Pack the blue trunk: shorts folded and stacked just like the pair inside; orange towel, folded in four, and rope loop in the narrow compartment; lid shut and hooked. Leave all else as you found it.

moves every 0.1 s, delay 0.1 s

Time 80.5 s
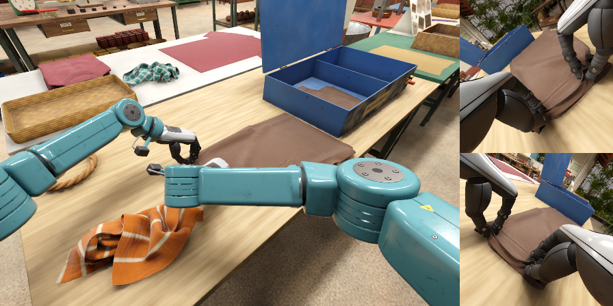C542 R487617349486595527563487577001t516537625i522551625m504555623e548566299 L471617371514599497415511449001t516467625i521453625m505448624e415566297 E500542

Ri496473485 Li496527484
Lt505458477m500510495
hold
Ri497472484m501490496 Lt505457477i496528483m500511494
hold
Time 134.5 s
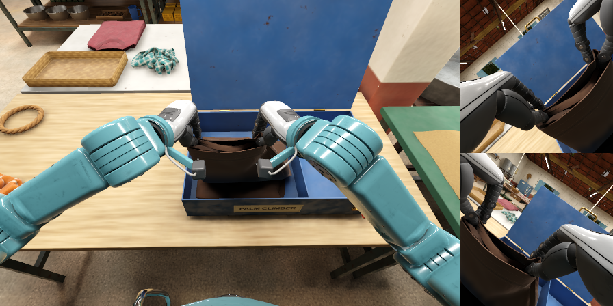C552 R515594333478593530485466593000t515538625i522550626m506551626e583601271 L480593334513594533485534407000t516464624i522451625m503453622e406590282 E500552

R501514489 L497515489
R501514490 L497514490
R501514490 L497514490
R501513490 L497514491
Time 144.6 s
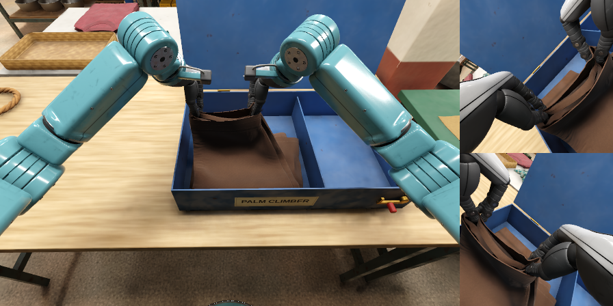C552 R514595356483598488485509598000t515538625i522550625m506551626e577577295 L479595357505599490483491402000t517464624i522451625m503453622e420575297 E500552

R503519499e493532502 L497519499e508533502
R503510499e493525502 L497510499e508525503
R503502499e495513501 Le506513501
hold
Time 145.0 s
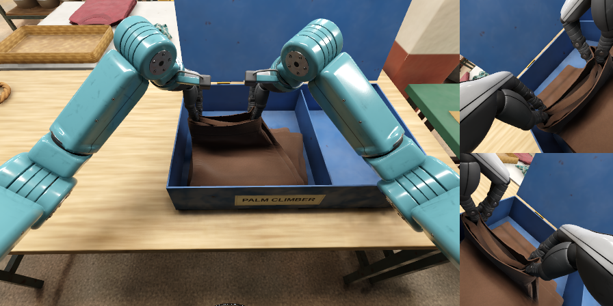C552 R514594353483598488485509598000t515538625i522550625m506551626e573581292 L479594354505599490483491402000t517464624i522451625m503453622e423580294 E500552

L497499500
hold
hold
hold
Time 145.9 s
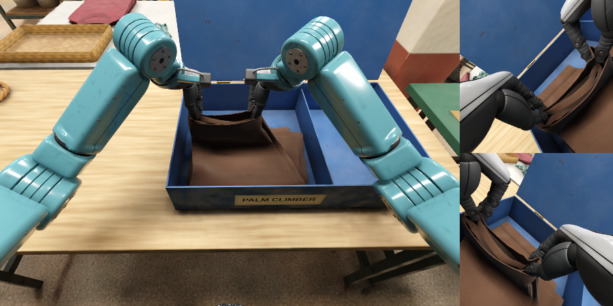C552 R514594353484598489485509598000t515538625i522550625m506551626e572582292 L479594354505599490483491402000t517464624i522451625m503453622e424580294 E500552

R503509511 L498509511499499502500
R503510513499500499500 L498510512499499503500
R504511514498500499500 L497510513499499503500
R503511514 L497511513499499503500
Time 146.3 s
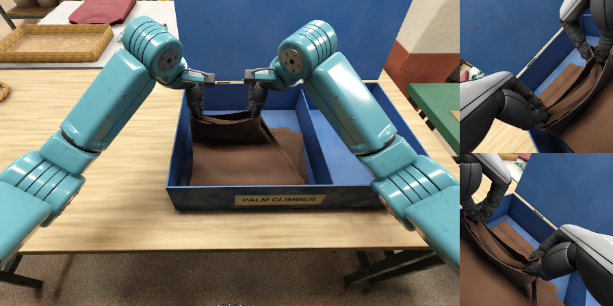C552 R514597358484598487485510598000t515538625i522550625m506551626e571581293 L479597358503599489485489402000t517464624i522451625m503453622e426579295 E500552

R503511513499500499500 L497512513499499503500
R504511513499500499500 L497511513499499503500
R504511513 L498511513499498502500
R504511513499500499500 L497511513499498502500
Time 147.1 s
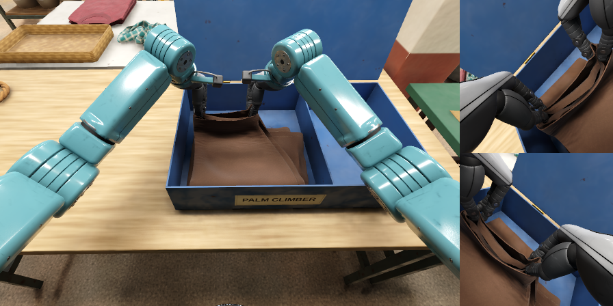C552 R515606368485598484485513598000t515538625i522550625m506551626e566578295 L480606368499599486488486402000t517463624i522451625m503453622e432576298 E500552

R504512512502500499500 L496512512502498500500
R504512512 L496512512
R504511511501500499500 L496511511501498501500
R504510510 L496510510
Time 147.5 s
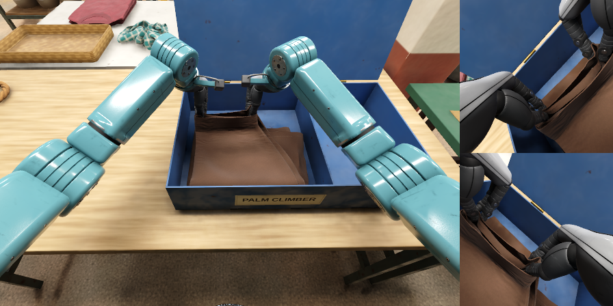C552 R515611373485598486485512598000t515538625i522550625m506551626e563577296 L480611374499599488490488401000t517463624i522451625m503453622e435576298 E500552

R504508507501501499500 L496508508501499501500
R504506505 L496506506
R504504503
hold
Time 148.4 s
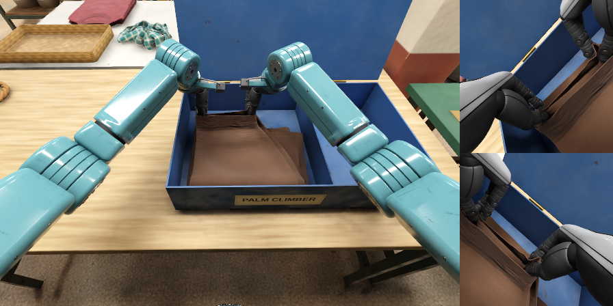C552 R515614376485598487485511598000t515538625i522550625m506551626e562577297 L480614377499599489491489401000t517463624i522451625m503453622e437575299 E500552

R504505503 L496505504
R504506504501500499500 L496505504501500501500
R503506504501500499500 L496506505
R503506505 L495507505502499501500
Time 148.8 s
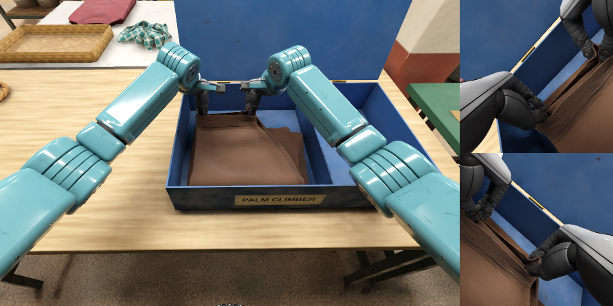C552 R515616378484598489485509598000t515538625i522550625m506551626e562577296 L480616378499600491491491401000t517463624i522451625m503453622e437576299 E500552

R504507505501500500500 L496506505
R504507505502500500500 L496507504501500500500
R504507504 L496507505501500500500
R503507504501500499500 L495507505502500501500
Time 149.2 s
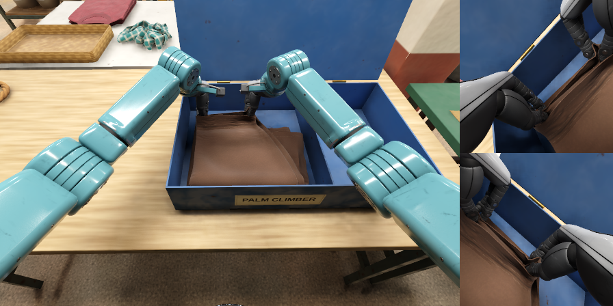C552 R515618380484598491485507599000t515538625i522550625m506551626e561577297 L479618380500600492491492401000t517463624i522451625m503453622e438576298 E500552

R503506504501500499500 L495506504
R504505503501500499500 L496504503
R504503503 L496503503
R504503502 L496502502
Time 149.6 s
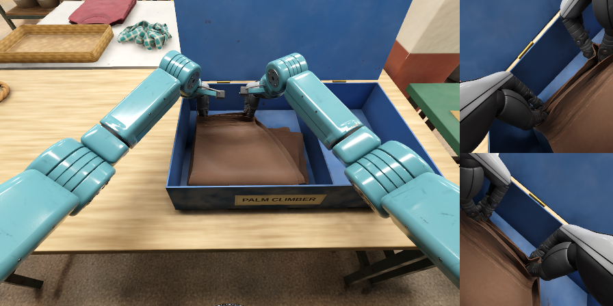C552 R514620381484598492485506599000t515538625i522550626m506551626e560577297 L479620381499600494491494401000t517463624i522451625m503453622e439576298 E500552

hold
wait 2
Rt506541478i496474486m499488493 Lt504461480i495526486m502506497
Rt503524489i498488494m499497496 Lt501478491i498510495m502498500
Rt501502498i499507500m498508499 Lt499498498i499492500m501489502
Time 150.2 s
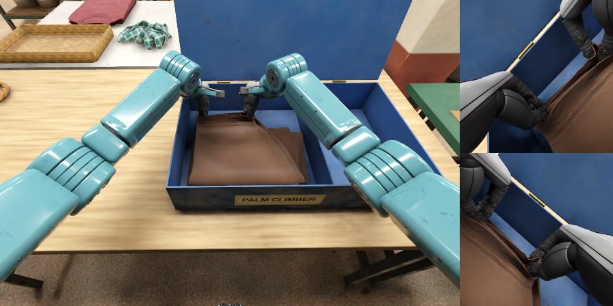C552 R514620381484598492485506599000t515537625i522550626m507551626e559577297 L479620382499600494491494401000t517463624i522451625m503453623e439576298 E500552

Rt500493499i499512500m497511500 Lt498506500i499488500m501486502
Rt500491500i500512499m498511500 Lt498508500i498488499m500487501
Rt499491500i500509498m499507500 Lt497508501i499490499m500493501
Rt499494500i500503500m500502500 Lt498506500i500497500m500498500
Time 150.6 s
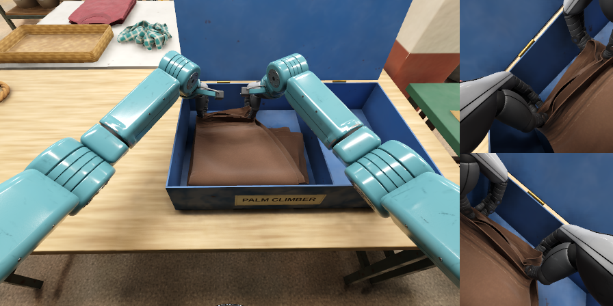C552 R515620381485598492485506599013t516533624i521561626m504561625e560577297 L478620382499600494491494401013t516467624i521440625m504439625e438576298 E500552

Ri500499500m500499500 Lt498504500
Rt500501500i500502501m501500500 Lm500501500
Rt501510498i500498499m500498499 Lt498501500i500501500
Rt501517496i500494498m500496499 Lt498500500i500501500
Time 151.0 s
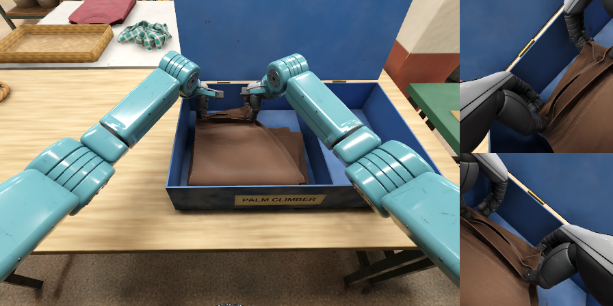C552 R515620381485598492485506599020t515529624i521565625m504563625e560577297 L478620382499600494491494401020t515472624i521436625m504437625e438576298 E500552

Rt501518494i499491497m500495498 Lt498499500
Rt501512496
Rt500505499i500497500 Lt499499501
Rt500502500i500499500m500500501 Lt499499501
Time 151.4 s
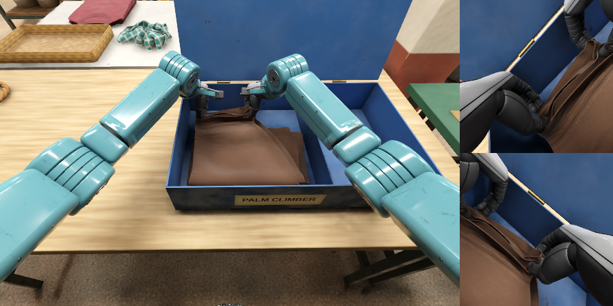C552 R515620381485598492485506599002t516543621i520560623m504560623e560577297 L478620382499600494491494401019t514471624i521437625m504437625e438576298 E500552

Rt500500501i500500501 Lt500498500
Rt499499501
Rt499498501i500501500
Rt499498501m500499500
R500499500t499497501i500501500
R500497500501500500500 L500498500501500500500
R500494500t500498501i500501501 L500494500
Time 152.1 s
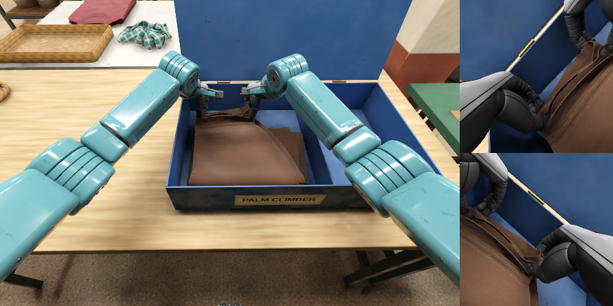C552 R515620381485598492485506599006t516540623i521562624m504560625e560577297 L478620382499600494491494401017t515469624i521437625m504437625e438576298 E500552

R500491499501500500500t500498500 L500490500501500500500
R500488500502500501500 L500487500502500499500
R500485500502500501500 L500485500502500499500
R500484499502500500500 L500484499502500500500
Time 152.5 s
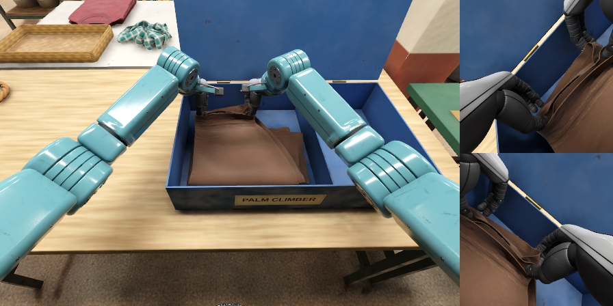C552 R515617381484599494485503599009t516537624i521563625m504559625e561577296 L478617382499600496491496400017t515469625i521437625m504437625e437576298 E500552

R500483499503500500500 L500483500503500500500t500499500
R500485499504500501500 L500485499504500500500
R500486498505499501500m500500501 L500486497505501499500t501500500
R501487495506499501500t499494501m500504501 L500487494506501499500
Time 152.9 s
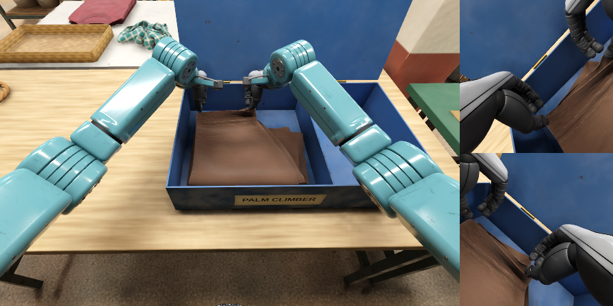C552 R515610381484599498485499599010t516537624i521563625m504559625e563577296 L478610382499600501491501400016t515469624i521437625m504437625e435576298 E500552

R501486491506499501500 L499487491506501500500t500501500
R501487488506499501500 L499487489506501500500
R501488486506498501500t500498500 L499488487506501499500
R502489485506498501500 L498489485506501499500e483508492
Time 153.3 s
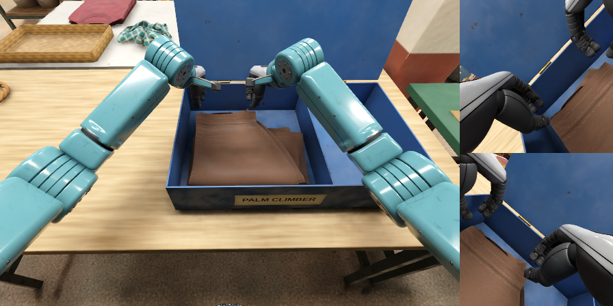C552 R515604378482598507484490598016t515532624i521563625m504563626e568581293 L478604379500600510490510401017t515469625i521437625m504437625e430579296 E500552

R502490485506499502500 L498490485506501499500
R502492486505499501500e513507492 L498492486505501500500
R501494489503499501500e511504494 L499494489503501500500
R500496493502500501500 L500496492502501500500
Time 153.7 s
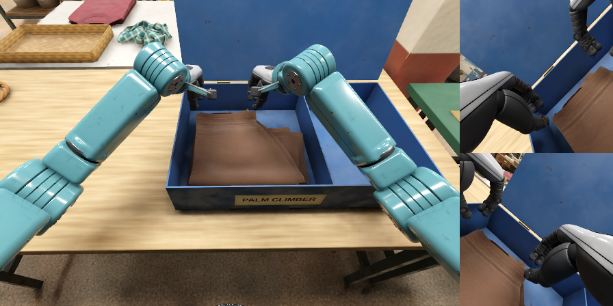C552 R516600372480597515482481597017t515531624i521563625m504563626e574585289 L477600373502598518489518402017t515470625i521437625m504437625e424582293 E500552

R500499496501500500500
L500500499
R500500500 L500500500
hold
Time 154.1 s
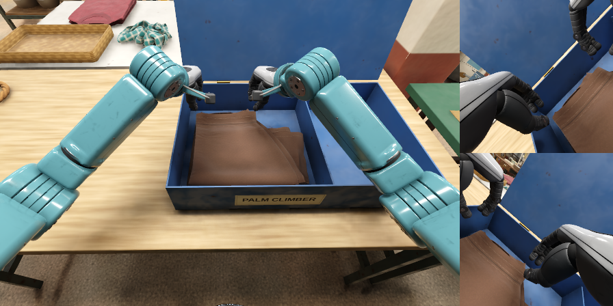C552 R516599370480596517482479596017t515531624i521563625m504563626e576586288 L477599371502598520488520403017t515470625i521437625m504437625e422583292 E500552

hold
R500502500 L500502500
R500505500 L501505500
R500508500 L501508501500499500500
R500510500499501500500 L502510501
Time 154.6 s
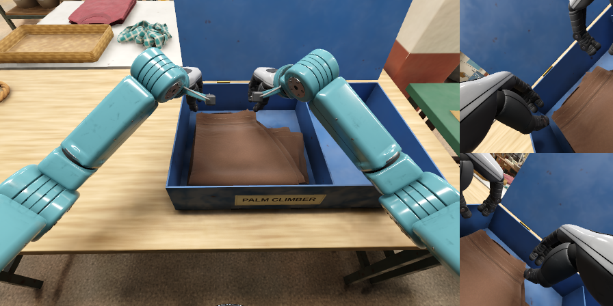C552 R516600370480597517481479596017t515531624i521563625m504563626e575586288 L477600371502598520488520403017t515470625i521437625m504437625e422584291 E500552

R500512501 L502512501499499500500
R499513501 L502513500
R500513502500501500500 L501513501
R500513502499501500500 L501513502499499500500
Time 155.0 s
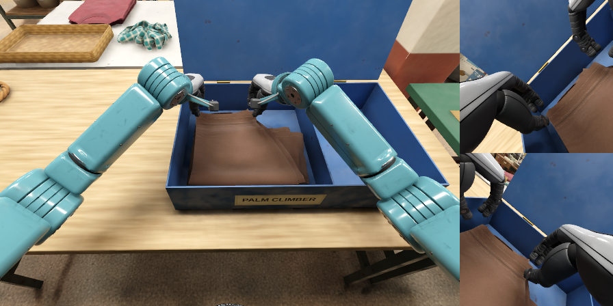C552 R516605370480597516482480596017t515531624i521563625m504563626e575588287 L478605371502598519489519402017t515470625i521437625m504437625e424585291 E500552

R500513502 L501513502
R500513502499501500500 L501513502
R500512502 L501512502
R500512503 L501512503499499500500
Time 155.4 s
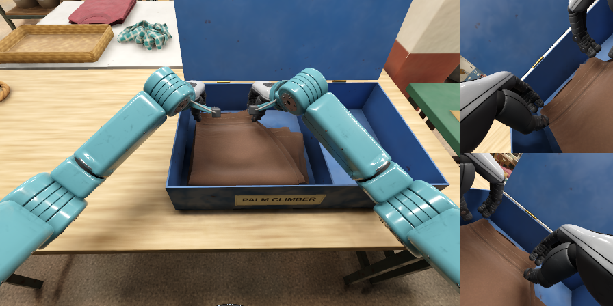C552 R516610371480597515484482597017t515531624i521563625m504563626e574589286 L478611372501598518490518402017t515470625i521437625m504437625e425587290 E500552

R500512503499501499500 L501512503
R499512504 L500511503499499500500
R499511504499500500500 L499511504
R500511505499500500500 L499511506499500500500
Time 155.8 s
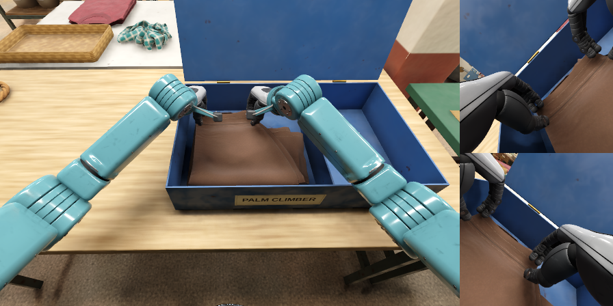C552 R516615373481597514485483597017t515531624i521563625m504563626e572590286 L479615373501599517491517402017t515470625i521437625m504437625e426588289 E500552

R500511507498500500500 L500511507498500501500
R499510509498500500500 L500510509498500500500
R499508510498500500500 L500509510498500500500
R500507510498500499500 L499508510497500500500
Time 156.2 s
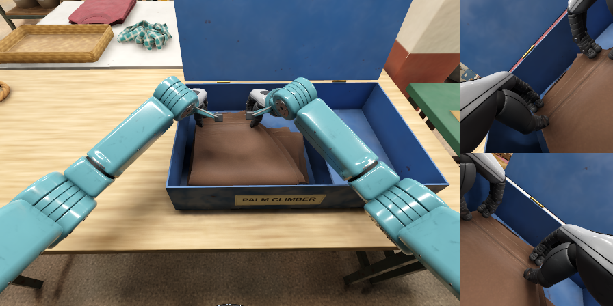C552 R516620376481598512485485598017t515531624i521563625m504563626e570589287 L478620376501599514491514401017t515470625i521437625m504438625e428587290 E500552

R500506510498500499500 L499506510
R500505510498500500500 L499505510498500500500
R500505509498501500500 L499505509t500499500m500498501
R501505507m499501500 L499506507
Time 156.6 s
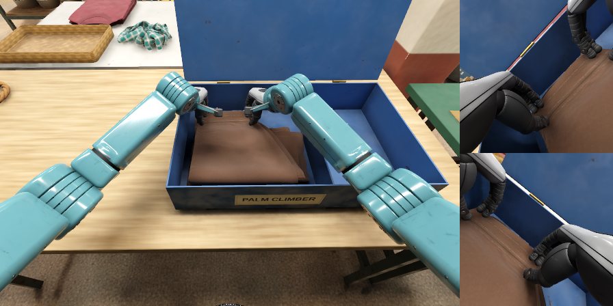C552 R516621380482598509485488598017t515530624i521562625m505562625e567586290 L478621380501599511491511401017t515470625i521438625m504439625e432585293 E500552

Ri501501500 L499506504499500501500i500498501
Rt499502500 Lt500497499m500497501
Rm500502501 L499506502
Rt499503500 Lm500496501
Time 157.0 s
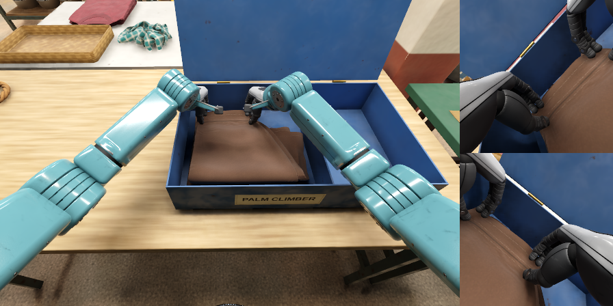C552 R516621381482598508485489598018t516529625i522563625m504562625e566585291 L479622382500599510491510401017t515470624i521439625m504438625e433583294 E500552

Lt500497499i500497500
Rt499503499m500502501
Lt501498500i501496501m499495502
R500502501t499497499i500507500m500509501 L499502501t501505500i501489501m499489501
R500496501t498489499i499514500m500516501 L499496501t501512500i501482500m499482501
R501487500t498482500i499521500m500523500 L499488501501500500500t501519500i500476499m500477500
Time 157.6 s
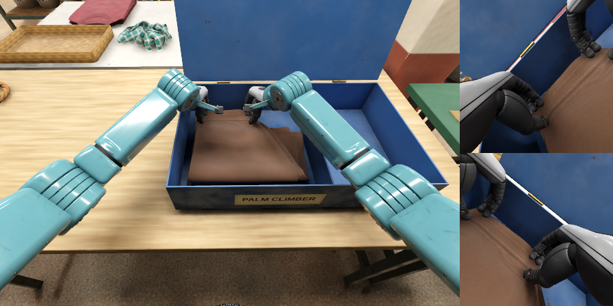C552 R516621381482598508485489598022t516529624i522566625m504566625e566585291 L479621381500600510491510401022t515471624i521434625m504432625e433583294 E500552

R501478499501500500500t499482499i499515499 L499479499502500500500t500519500i500480499m500483499
R500471497502499500500t500491500i500504500m500504499 L500471496502500499500t500509500i499496500m501498499e491493503
R500468495503499500500t501499500m500496500 L500467495502500499500t499501500i500505501m501505500
R502467493502500500500i501497501 L498467494t500497500i500508500m500507500
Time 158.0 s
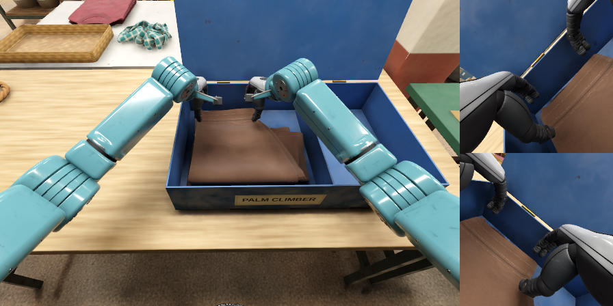C552 R516612380482598510484487598056t514512624i521582625m504584625e567584292 L478612380501599512491512401059t516489624i521414625m504416625e431582294 E500552

R504467491501502499500m500497500 L497467491i500505500
R505467488500502498500i500499500e510491504 L494467488t500498500
R508468485500502497500 L491468485
R510470482500502497500 L489470482500500500500
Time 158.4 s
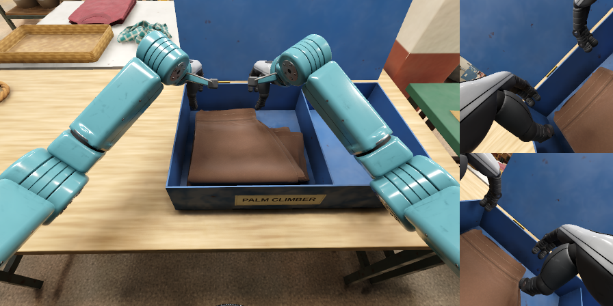C552 R518598376484598512486486598051t515514624i521580626m504580625e571581293 L476598376501599513491513401050t515486624i521421625m504421625e427579296 E500552

R511472480500502497500 L487472481
R511474480500501497500 L486475481
R513476481499501497500 L486477481
R514478482499502497500 L485478481499500501500
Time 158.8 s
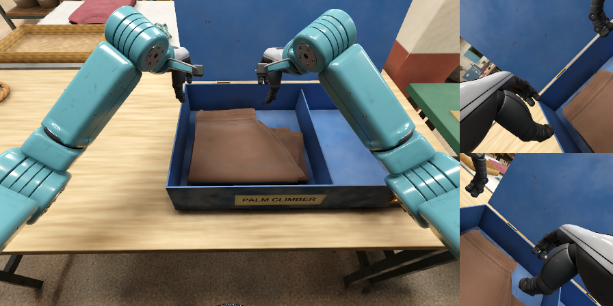C552 R523586367488599513488486598051t515513624i521579625m504580625e576579293 L471586368501599514491514401050t515486624i521421625m504421625e421577295 E500552

R514479482499502497500 L483479481498499501500
R515480482499502497500 L481480481
R517481481498501497500 L480481480498500500500
R518482481498501497500 L479482479498500500500
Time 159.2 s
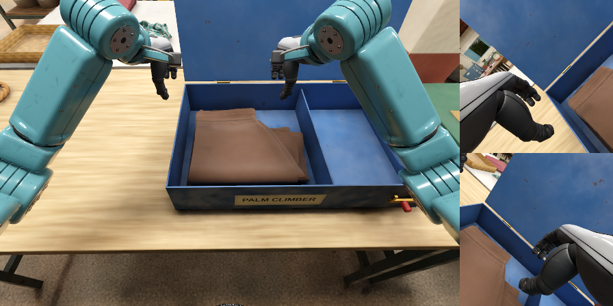C552 R529577359493599512491487599051t515513624i521579625m504580625e580577293 L463577360500599512492512401050t515486624i521421625m504421625e415576294 E500552

R519483481499502497500 L478483479
R521484481499502498500 L476484478498500500500e478492494
R521486480498502498500e522487497 L474485478e471487492
R521488481498502497500e528481496 L474487479e468483489
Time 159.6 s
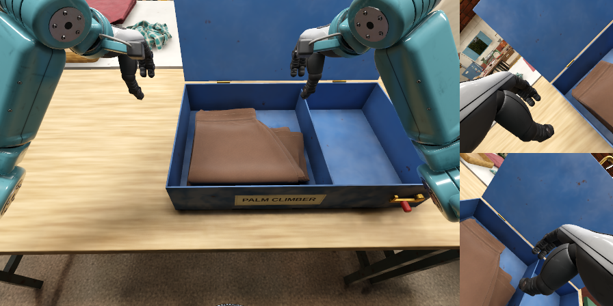C552 R537570351496599511492489599051t515513624i521579625m504580625e586574292 L454570351500599510492510401050t515486624i521421625m504421625e407573292 E500552

R520490483e528481495 L476490481498500500500e469483487
R516493486499501498500e522486494 L481493484e474486489
R512495490e516489495 L486496488e481489490
R507497495e509493497 L491498493e489494494
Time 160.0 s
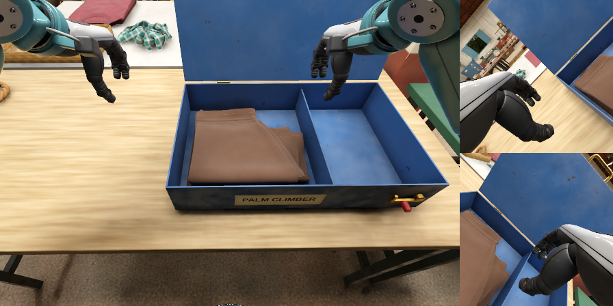C552 R545566344500600509494491599051t515513624i521579625m504580625e597567290 L444566343500600509492509401050t515486624i521421625m504421625e394567287 E500552

R503499498 Le496497498
hold
hold
hold
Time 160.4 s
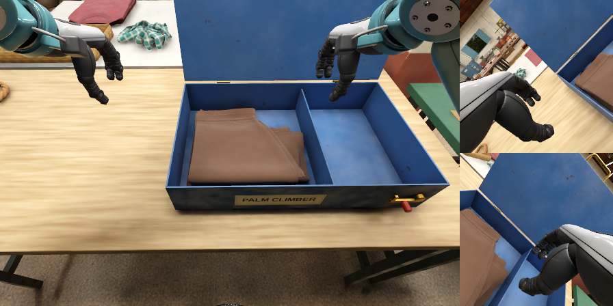C552 R546566343500600509494491599051t515513624i521579625m504580625e599565289 L443566342500600508492508401050t515486624i521421625m504421625e391565285 E500552

hold
B499503499
B497508497
B496512495
L498500499500499500500 B494517492
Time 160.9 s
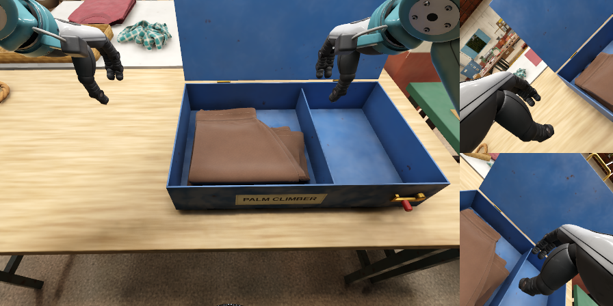C552 R546566343500600509494491599051t515513624i521579625m504580625e599565289 L443566342500600508492508401050t515486624i521421625m504421625e391565285 E500552

L500500500 B493522490
B491526489
B490530487
B488535485
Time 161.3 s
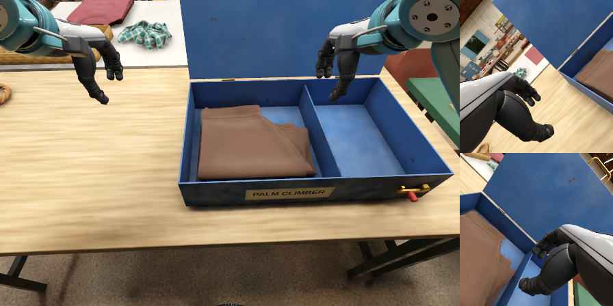C552 R546566343500600509494491599051t515513624i521579625m504580625e599565289 L443566342500600508493508401050t515486624i521421625m504421625e391565286 E500552

B487539483
B486543481
B485547479
B484550478
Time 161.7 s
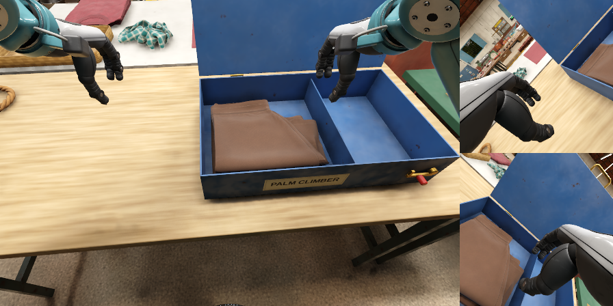C552 R546566343500600509494491599051t515513624i521579625m504580625e599565289 L443566342500600508493508401050t515486624i521421625m504421625e392565286 E500552

L499500500 B482553477
B481556476
B481559474
B481562473
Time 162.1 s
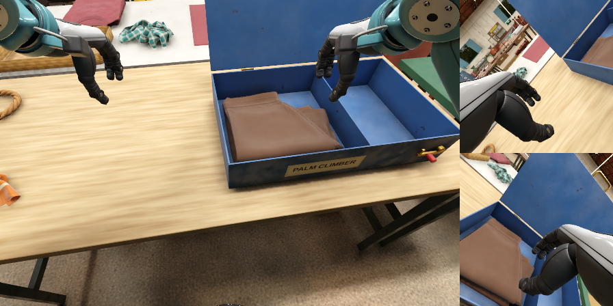C552 R546566343500600509494491599051t515513624i521579625m504580625e599565289 L443566342500600508493508401050t515486624i521421625m504421625e391565286 E500552

B480564472
B479566471
B478567471
B478568470
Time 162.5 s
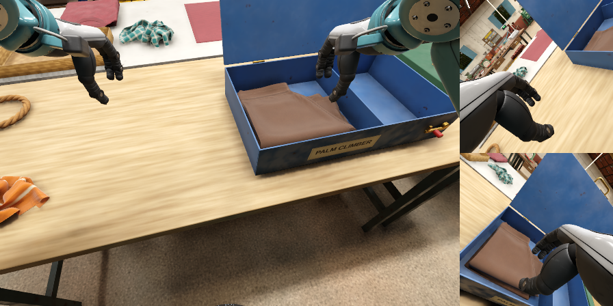C552 R546566343500600509494491599051t515513624i521579625m504580625e599565289 L443566342500600508493508401050t515486624i521421625m504421625e392565286 E500552

B478569470
B478570470
B478570469
B478570469
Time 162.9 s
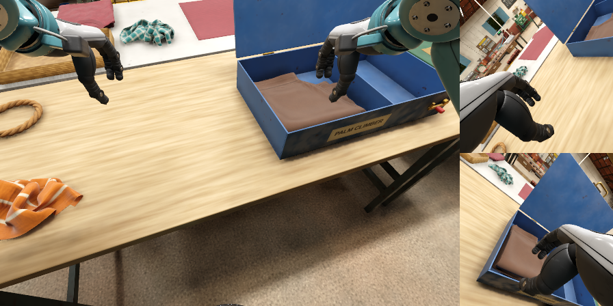C552 R546566343500600509494491599051t515513624i521579625m504580625e599565289 L443566342500600508493508401050t515486624i521421625m504421625e392565286 E500552

B478569470
B478569470
B478568470
B478566471
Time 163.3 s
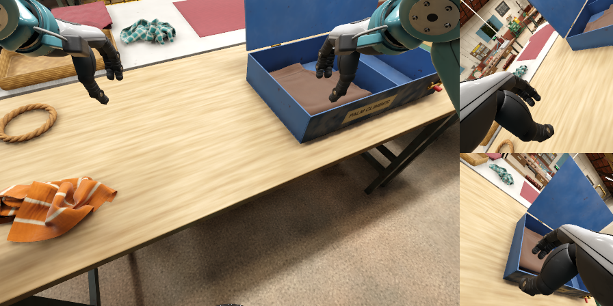C552 R546566343500600509494491599051t515513624i521579625m504580625e599565289 L443566342500600508493508401050t515486624i521421625m504421625e392565286 E500552

B479564472
B480562473
B481560474
B482557475
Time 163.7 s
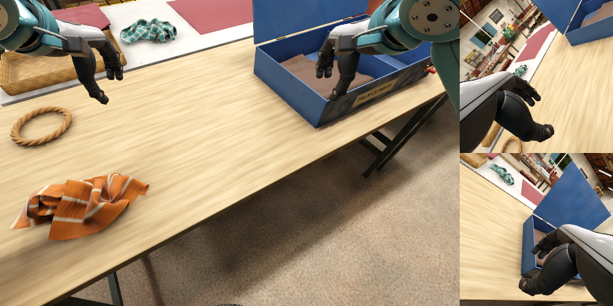C552 R546566343500600509494491599051t515513624i521579625m504580625e599565289 L443566342500600508493508401050t515486624i521421625m504421625e392565286 E500552

B482554476
B483551478
B484548479
B486544481
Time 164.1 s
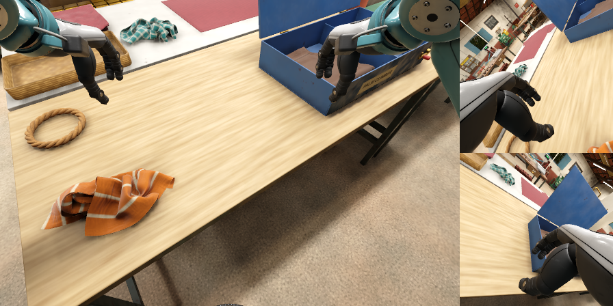C552 R546566343500600509494491599051t515513624i521579625m504580625e599565289 L443566342500600508493508401050t515486624i521421625m504421625e392565286 E500552

B487540482
B488536484
B489532486
B490528488
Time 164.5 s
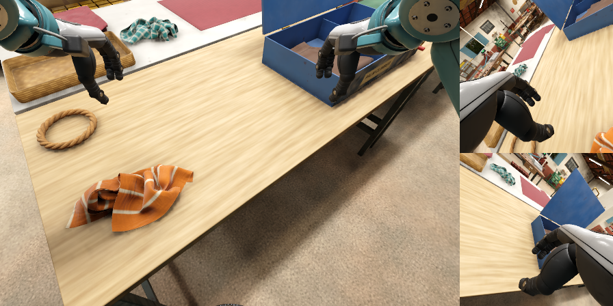C552 R546566343500600509494491599051t515513624i521579625m504580625e599565289 L443566342500600508493508401050t515486624i521421625m504421625e392565286 E500552

B492523490
B494518492
B496514494
B497509496
